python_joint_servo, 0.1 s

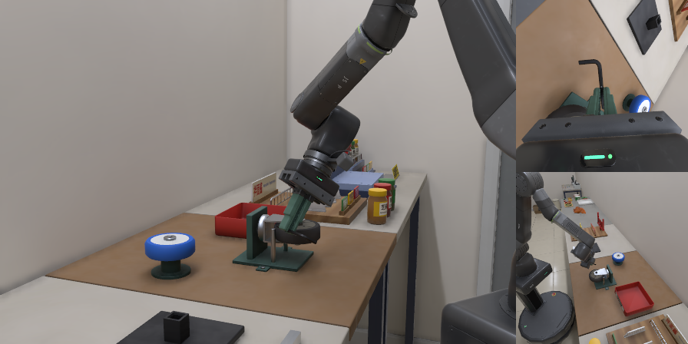R joints -17 40 91 44 54 -14, 482 207 104, -10 55 -83, -1 83 56, 6. Torso joints 505. Base. Camera -367 689 375, 88 -43 -17, -44 -90 -1
arm.servo_j([-0.291, 0.699, 1.587, 0.764, 0.939, -0.245])
arm.gripper.move(0.006)
torso.move(0.505)
base.move(0.000, 0.000, 0.000)

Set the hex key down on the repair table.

arm.servo_j([-0.501, 0.672, 1.688, 0.416, 0.724, 0.204])
arm.gripper.move(0.000)
